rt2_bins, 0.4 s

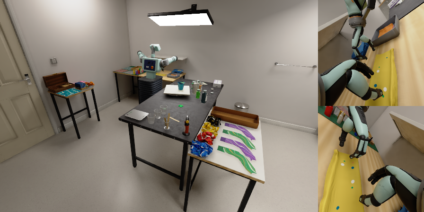R 533 73 868, 6 6 -100, 65 75 8, 40, tips 13 13 104, 18 65 105, 4 65 105. L 473 188 864, 7 -6 -100, -69 72 -9, 40, tips 13 -13 105, 18 -66 105, 4 -66 105. Base. Camera -2154 -1458 1615, 76 46 -45, 52 -86 0

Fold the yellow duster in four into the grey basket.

0 141 148 119 124 132 178 129 128 128 128 128 128 128 128 128 128 129 110 120 133 134 77 128 128 128 128 128 128 128 128 128 128 128 128 128
